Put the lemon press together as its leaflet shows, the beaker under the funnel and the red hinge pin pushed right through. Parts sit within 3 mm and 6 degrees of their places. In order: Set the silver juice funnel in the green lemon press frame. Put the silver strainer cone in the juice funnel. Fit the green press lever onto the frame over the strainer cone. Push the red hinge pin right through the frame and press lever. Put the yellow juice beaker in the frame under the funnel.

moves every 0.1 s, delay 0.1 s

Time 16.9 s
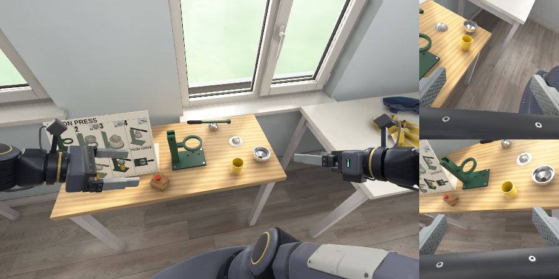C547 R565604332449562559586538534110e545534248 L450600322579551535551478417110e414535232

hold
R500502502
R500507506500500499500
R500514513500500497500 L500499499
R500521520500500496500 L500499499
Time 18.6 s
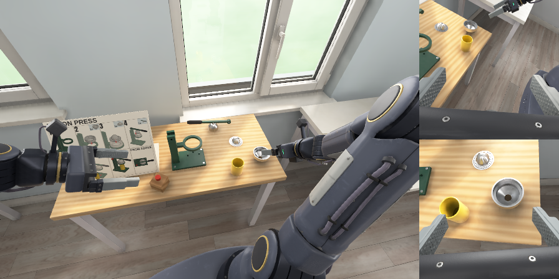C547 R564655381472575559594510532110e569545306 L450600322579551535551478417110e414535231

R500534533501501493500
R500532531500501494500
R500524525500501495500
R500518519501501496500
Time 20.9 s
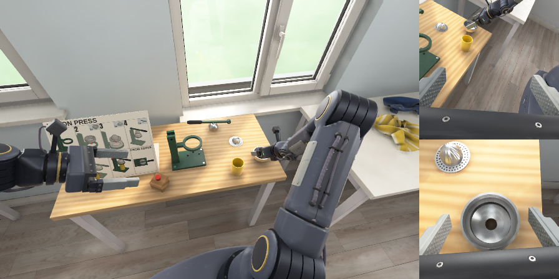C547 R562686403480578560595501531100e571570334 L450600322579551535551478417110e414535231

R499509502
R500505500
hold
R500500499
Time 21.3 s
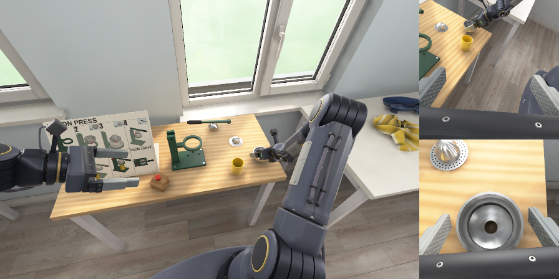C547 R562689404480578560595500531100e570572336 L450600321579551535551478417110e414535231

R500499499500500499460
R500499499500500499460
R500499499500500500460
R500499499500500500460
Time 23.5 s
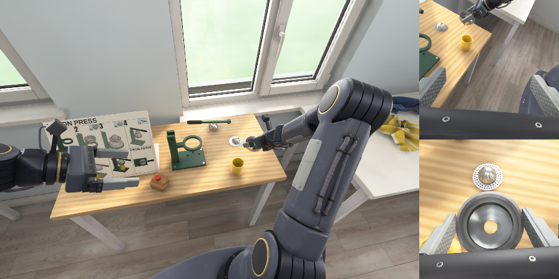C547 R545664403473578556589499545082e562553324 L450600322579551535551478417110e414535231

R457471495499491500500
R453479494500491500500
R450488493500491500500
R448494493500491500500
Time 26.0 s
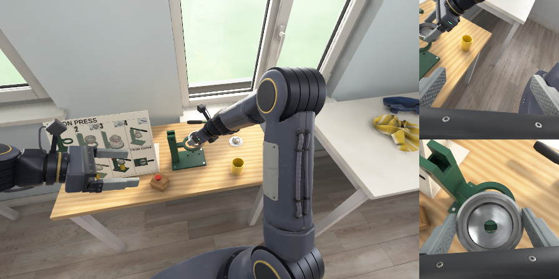C547 R484654397454578542567499574082e533549325 L450600321579551535551478417110e414535231

R496501503
R492504506
R490505509
R489507510
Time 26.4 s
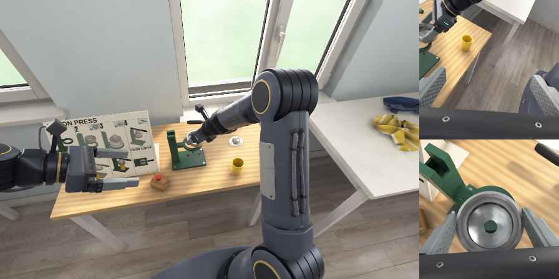C547 R481656399454579542567499574082e530551327 L450600321579551535551478417110e414535231

R489507510
R491507508
R494508505
R498509502
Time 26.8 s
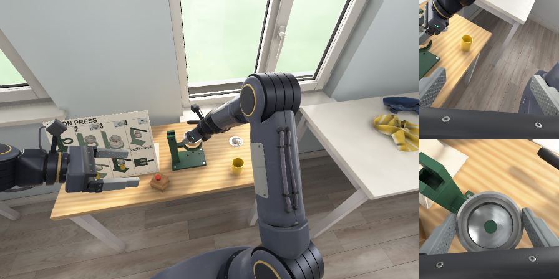C547 R477659403454579542567499574082e526555331 L450600321579551535551478417110e415535231

R500509500
R501509499
R500508499
R500506499
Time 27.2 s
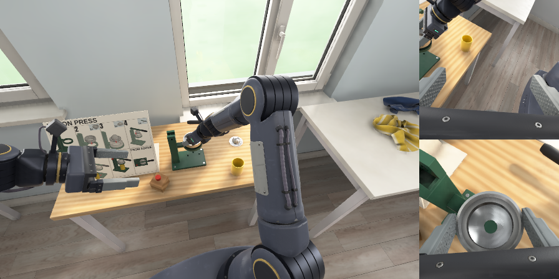C547 R477664404454578542567499574082e528558334 L450600321579551535551478417110e414535231

R501503499
R501501499
hold
hold
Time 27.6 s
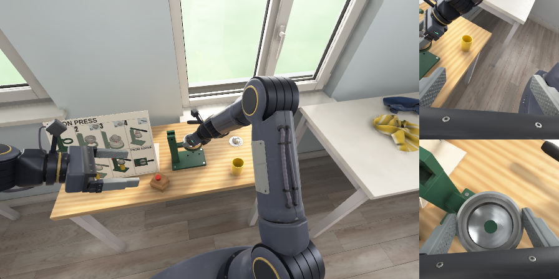C547 R477665404454578542567499574082e529559335 L450600321579551535551478417110e414535231

R500500499500500500517
hold
hold
hold
hold
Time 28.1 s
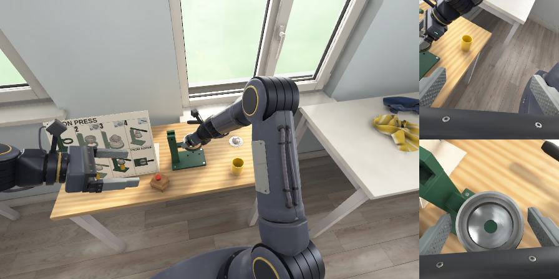C547 R477665404454578542567499574099e529559335 L450600321579551535551478417110e414535231

hold
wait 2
R501495499
R502489499
R504482498
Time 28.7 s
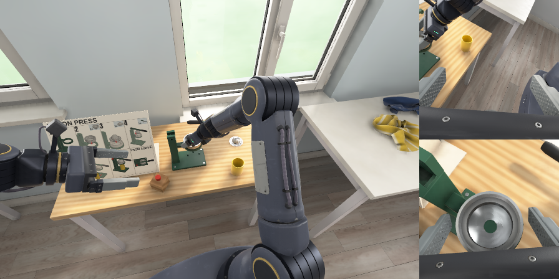C547 R477663404454578542567499574099e528558333 L450600321579551535551478417110e414535231

R507477498500501500474
R515474501500502500500
R524476505500503500500
R534483511501505501500
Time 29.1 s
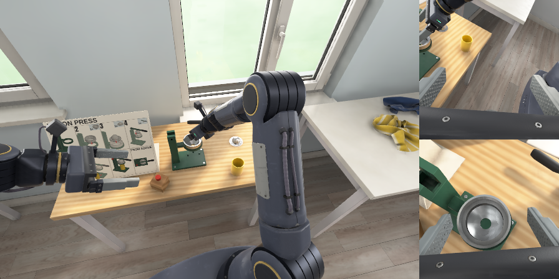C547 R483653405455578543569499572082e528551327 L450600321579551535551478417110e415535231

R542491516501506501500
R548496519500507501500
R548499520501508501500
R548504520501508500500
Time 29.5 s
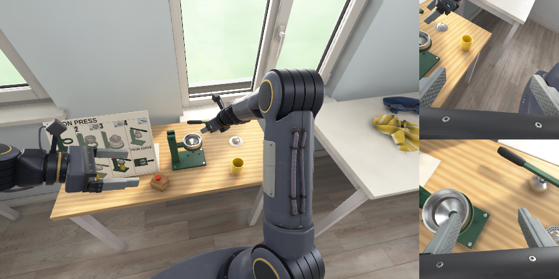C547 R503651413459577549576500565073e537552328 L450600321579551535551478417110e414535231

R546509519501508500500
R542517517501508501500
R539526515501508501500
R535533514501508501500
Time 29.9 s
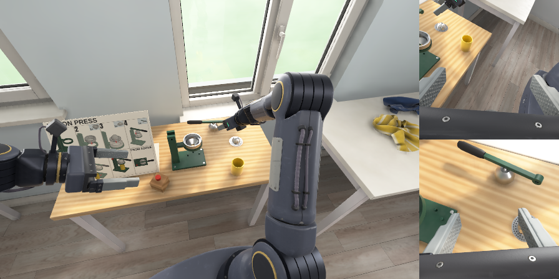C547 R521658421464576554583500555073e545558333 L450600321579551535551478417110e414535231

R531537512501508501500
R528536511501507500500
R524533510501506500500
R517525507501505500500
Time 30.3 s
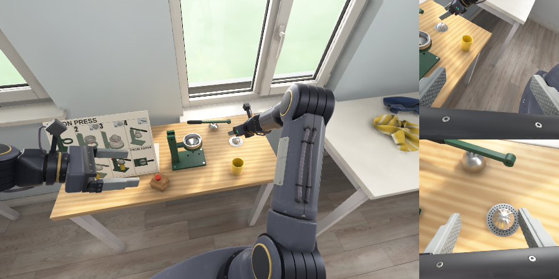C547 R534674426470575558589500546073e554570341 L450600321579551535551478417110e414535231

R512518505501504500500
R507509503
R502503501
hold
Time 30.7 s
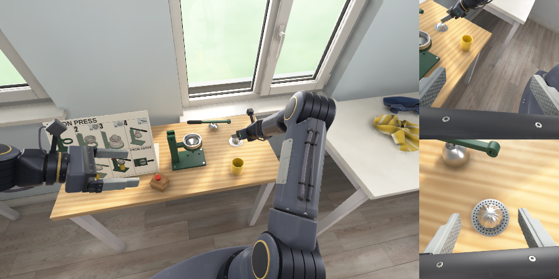C547 R537680428472575560590500543073e558575343 L450600321579551535551478417110e414535231

hold
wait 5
R499503500500500500489
R498508502
R496514505
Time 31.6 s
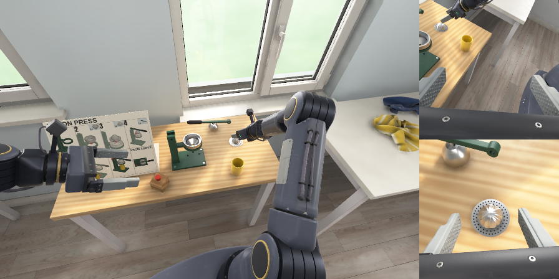C547 R537681428472575560590500543073e558577344 L450600321579551535551478417110e414535231

R495519508
R495524509
R496524509
R496520506
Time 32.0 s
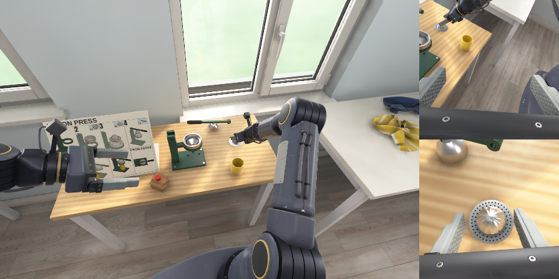C547 R535690432472575560590500543062e557586348 L450600321579551535551478417110e414535231

R497514504
R499509502
R500505501
hold
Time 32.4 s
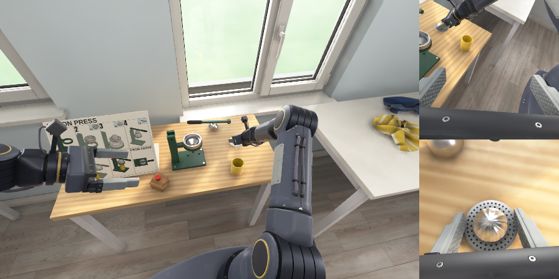C547 R534696434472575560590500543062e557591350 L450600321579551535551478417110e414535231

hold
R500499499500500500460
R500499499500500500460
R499499499500500500460
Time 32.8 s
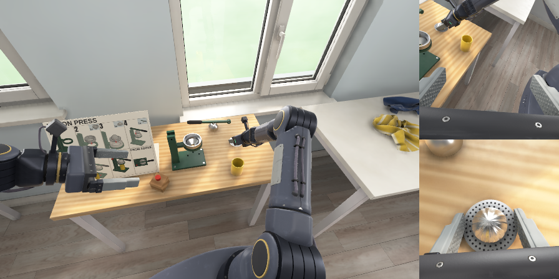C547 R534697434472575560590500543062e557591350 L450600321579551535551478417110e414535231

hold
R500499499500500500460
R500499499500500500490
R500499499500500500490
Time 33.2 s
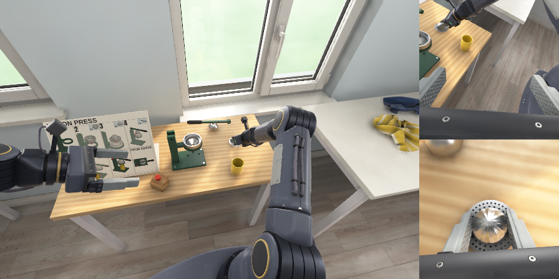C547 R534697434472575559590500543042e556591350 L450600321579551535551478417110e414535231

R500499499500500500490
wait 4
R499496498
R499491498
R496482497
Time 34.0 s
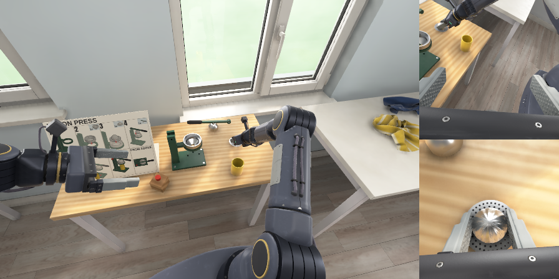C547 R534696434472575559590500543042e556590350 L450600321579551535551478417110e414535231

R493474494500499500500
R489465491
R485459488500498500500
R482456486500498500500
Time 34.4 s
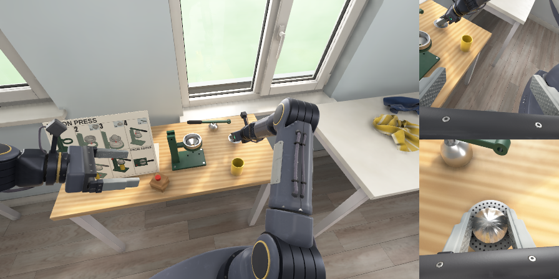C547 R530684431471575559590500544042e552577346 L450600321579551535551478417110e414535231

R479453485500498500500
R478453485500497500500
R477454484500497500500
R475459482500498500500
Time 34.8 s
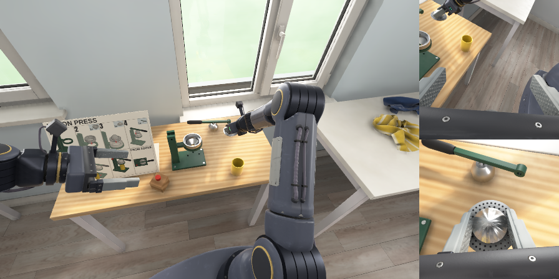C547 R521664425469575558588500547042e543561336 L450600321579551535551478417110e414535231

R471466480500498500500
R467477477500498500500
R464487474500498500500
R460496472500497500500
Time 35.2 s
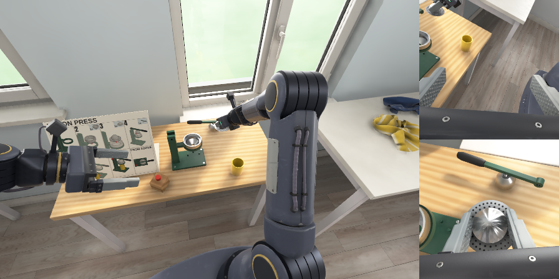C547 R508651416467575557587500550042e537551327 L450600321579551535551478417110e414535231

R457502470
R458506471500498500500
R462508473500498500500
R468508478499498500500
